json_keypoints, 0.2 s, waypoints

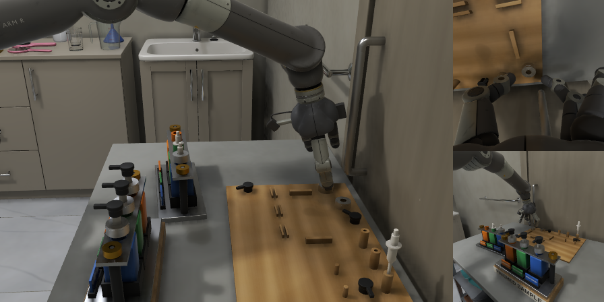R 759 418 56, 26 2 -97, -8 100 0, 52, tips 0 -38 176, 30 124 157, 0 36 178, -30 122 159. Camera 748 -539 537, -20 89 -42, 98 22 0
{"arm": {"points": [727.9, 415.5, 171.7, 761.8, 382.6, 55.7, 756.0, 453.9, 55.9], "thumb": [0.0, -38.5, 175.8], "index": [30.3, 124.2, 157.3], "middle": [0.0, 36.4, 177.8], "ring": [-30.3, 122.0, 159.4]}}

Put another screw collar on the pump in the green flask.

{"arm": {"points": [728.9, 415.9, 156.5, 762.5, 387.5, 40.5, 757.4, 449.9, 40.6], "thumb": [0.0, -33.5, 175.8], "index": [30.3, 123.9, 157.4], "middle": [0.0, 31.4, 177.8], "ring": [-30.3, 125.0, 156.4]}}
